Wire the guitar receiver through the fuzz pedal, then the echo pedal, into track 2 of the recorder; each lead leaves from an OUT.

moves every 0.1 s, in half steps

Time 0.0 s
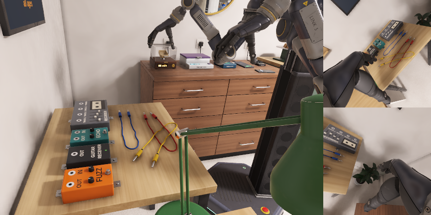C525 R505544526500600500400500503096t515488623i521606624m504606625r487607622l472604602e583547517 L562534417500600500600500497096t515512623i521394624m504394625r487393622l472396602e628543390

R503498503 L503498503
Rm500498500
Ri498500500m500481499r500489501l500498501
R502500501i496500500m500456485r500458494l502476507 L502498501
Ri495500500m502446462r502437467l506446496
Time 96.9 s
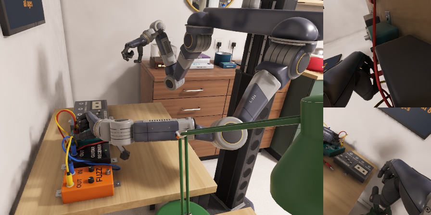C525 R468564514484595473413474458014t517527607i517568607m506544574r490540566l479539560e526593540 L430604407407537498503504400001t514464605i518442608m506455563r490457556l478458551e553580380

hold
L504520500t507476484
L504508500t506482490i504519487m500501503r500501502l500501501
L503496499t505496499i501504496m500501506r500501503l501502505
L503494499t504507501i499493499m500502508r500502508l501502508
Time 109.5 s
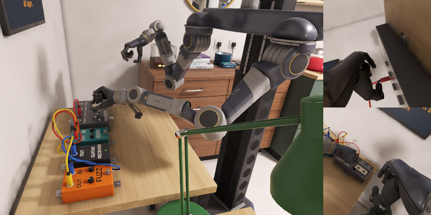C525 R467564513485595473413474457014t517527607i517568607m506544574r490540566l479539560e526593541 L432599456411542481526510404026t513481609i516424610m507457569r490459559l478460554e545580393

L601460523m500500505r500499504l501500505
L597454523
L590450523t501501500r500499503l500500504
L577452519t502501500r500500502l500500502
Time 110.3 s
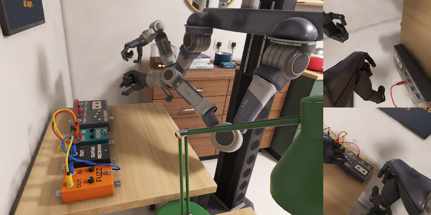C525 R467564513485595473413474457014t517527607i517568607m506544574r490540566l479539560e526593541 L464581463411541481526511404038t515489613i515417615m507457574r490459565l478461560e559592393

hold
hold
hold
L502498501
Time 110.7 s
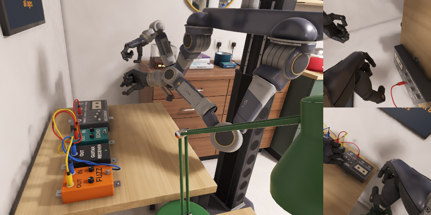C525 R467564513485595473413474457014t517527607i517568607m506544574r490540566l479539560e526593541 L464581463411542481526510404038t515489613i515417615m507457574r490460566l479461560e559592393

hold
hold
hold
hold
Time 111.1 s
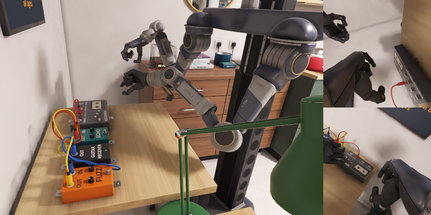C525 R467564513485595473413474457014t517527607i517568607m506544574r490540566l479539560e526593541 L464581463411542481526510404038t515489613i515417615m507457574r490460566l479461560e559592393

done
